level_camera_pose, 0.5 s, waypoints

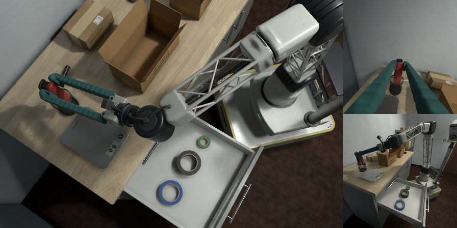R -394 880 362, -86 33 40, 41 -3 91, 32. Camera 1377, 0 96 30, 100 0 0
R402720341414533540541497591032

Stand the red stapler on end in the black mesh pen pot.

R402735341415534540541496591000
